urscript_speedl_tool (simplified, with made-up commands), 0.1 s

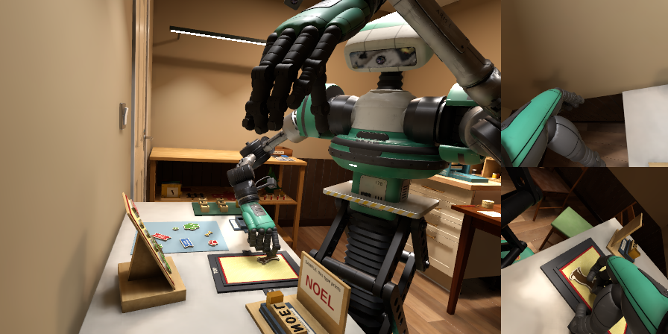R 59 367 764, 0 100 1, 57 0 -82, 26, tips 16 19 106, 16 75 108, 6 44 74, -10 40 66, -21 39 60. L 47 3 332, 0 100 1, 72 0 70, 96, tips 15 12 123, 21 -106 124, 4 -106 125, -13 -107 122, -28 -104 102. Base. Camera 382, 1 17 99, 100 -8 0

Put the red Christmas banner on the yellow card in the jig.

right: speedl(in_tool([-0.083, -0.093, -0.051, -0.01, 0.00, 0.44]), a=5)
right: rq_move(197)
right: set_thumb([0.004, 0.041, 0.001])
right: set_index([0.000, -0.036, 0.001])
right: set_middle([0.000, 0.000, 0.000])
right: set_ring([0.000, 0.000, 0.000])
right: set_little([0.000, 0.000, 0.000])
left: speedl(in_tool([0.000, 0.000, 0.000, 0.00, 0.00, 0.00]), a=5)
left: rq_move(0)
left: set_thumb([0.000, 0.000, 0.000])
left: set_index([0.000, 0.000, 0.000])
left: set_middle([0.000, 0.000, 0.000])
left: set_ring([0.000, 0.000, 0.000])
left: set_little([0.000, 0.000, 0.000])
set_base([0.000, 0.000, 0.00])
